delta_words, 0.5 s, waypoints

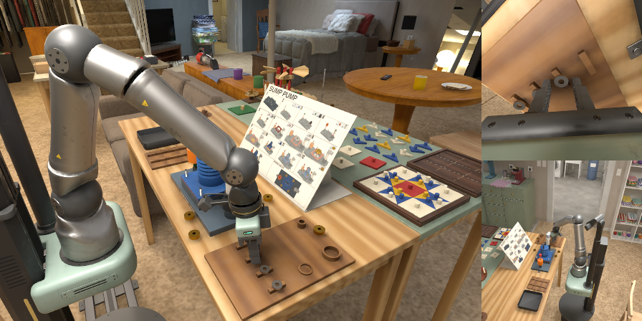R 26 508 513, 15 99 0, 2 0 100, 34. Base. Camera 542, -1 47 88, 100 1 0

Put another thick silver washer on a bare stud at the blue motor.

R up 1 close 18 B500500500
